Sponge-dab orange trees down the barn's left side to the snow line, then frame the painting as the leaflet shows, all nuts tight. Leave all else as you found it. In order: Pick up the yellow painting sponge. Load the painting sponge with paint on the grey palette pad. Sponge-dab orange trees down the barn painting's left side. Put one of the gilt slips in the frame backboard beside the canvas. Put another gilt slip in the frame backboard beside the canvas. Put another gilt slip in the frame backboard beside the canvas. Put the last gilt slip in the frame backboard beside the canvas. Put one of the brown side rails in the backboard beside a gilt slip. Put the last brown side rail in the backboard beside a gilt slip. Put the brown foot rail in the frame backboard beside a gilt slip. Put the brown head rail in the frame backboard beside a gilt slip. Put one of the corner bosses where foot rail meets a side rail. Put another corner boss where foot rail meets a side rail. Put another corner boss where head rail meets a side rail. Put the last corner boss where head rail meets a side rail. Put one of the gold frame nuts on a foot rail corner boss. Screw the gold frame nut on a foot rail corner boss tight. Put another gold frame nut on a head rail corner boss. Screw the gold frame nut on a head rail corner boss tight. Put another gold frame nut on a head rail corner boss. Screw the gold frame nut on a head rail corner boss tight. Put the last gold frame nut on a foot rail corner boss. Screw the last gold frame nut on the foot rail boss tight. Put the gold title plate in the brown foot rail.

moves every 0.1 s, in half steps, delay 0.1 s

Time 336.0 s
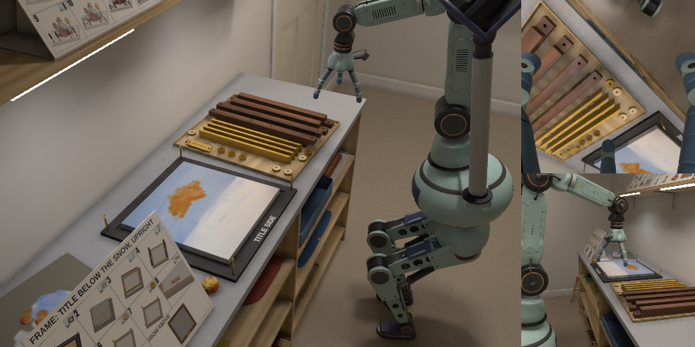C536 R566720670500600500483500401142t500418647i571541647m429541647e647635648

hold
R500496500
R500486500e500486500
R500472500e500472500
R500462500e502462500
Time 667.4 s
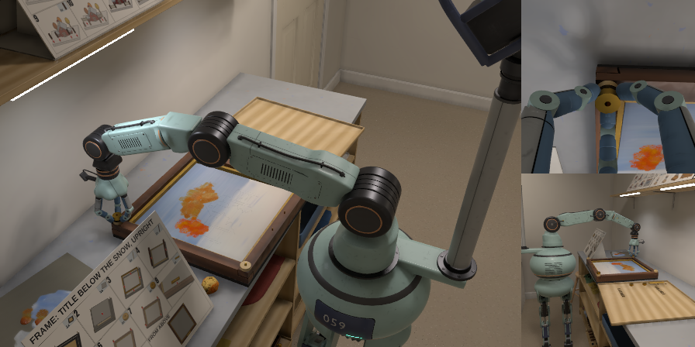C536 R398760554502600502587498549021t500482646i516509646m484509646e473673520

R500500500501588502500
R500498500500544500500
Rt500507497i491496496m508493495
Rt500506498i493497497m507494496
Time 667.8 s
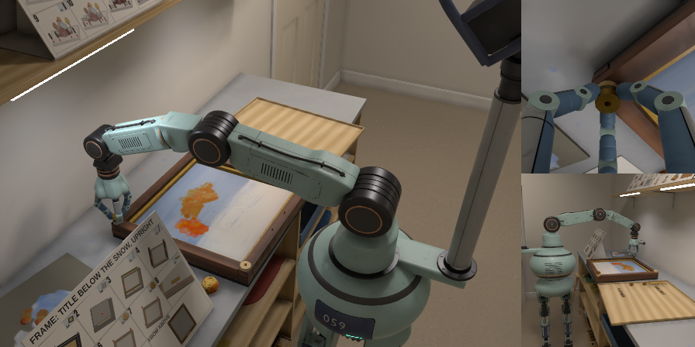C536 R398760554502600501599499488021t500482646i516509646m483509646e473673520

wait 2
R500500500t500505498i494497497m505496497
Rt500502499i498499499m502499499
Rt500499500i501501500m499500500
Rt500497500i503502500m497501500
Rt500496500i503502500m496502500
hold
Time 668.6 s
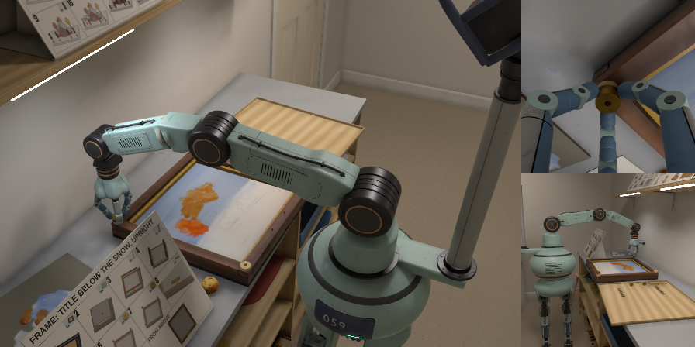C536 R398760554502600502599499488026t500479647i518511646m481510646e473673520

Rt500497500i502501500m499501500
hold
R500500500500492500500i501500500m500501500
R500500500500452500500i501500500
R500500500500408500500
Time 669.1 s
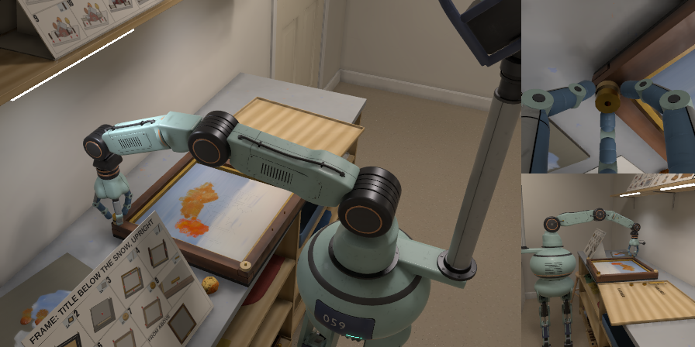C536 R398760554502600502600499491032t500476647i520512646m479512646e473673520

R502500499499390498500
R502500499499386498500
R500500500499388498500
R501500502499388498500
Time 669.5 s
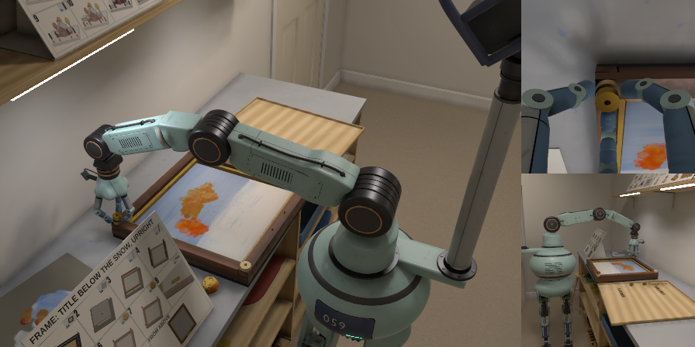C536 R398760554501600502570498571032t500476647i521512646m479512646e473672520

R500502500499386498500
R500500500499386498500
R500500500501386497500
R500500500501384497500
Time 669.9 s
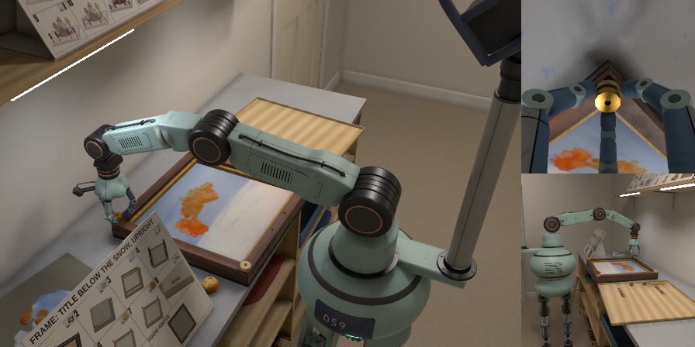C536 R398760554501600502502498600032t500476647i521512646m479512646e473672520

R500500500498386497500
R500500500498386497500
R500500500499386498500
R500500500499386498500
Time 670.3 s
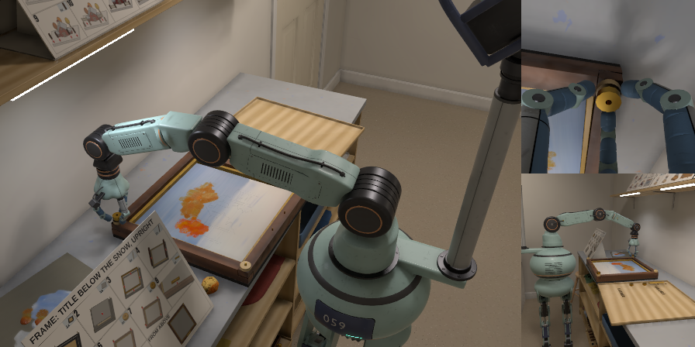C536 R398760554502600502424500565032t500476647i521512646m479512646e473672520

R500500500499386498500
R500500500499384498500
R500500500499386498500
R500500500499386498500
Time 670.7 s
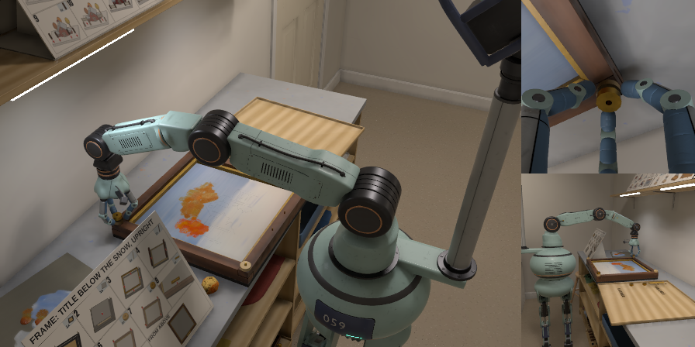C536 R398760554501600502401501483032t500476647i521512646m479512646e473672520

R500500500499388498500
R500500500501388497500
R500500500501386497500
R500500500499384498500
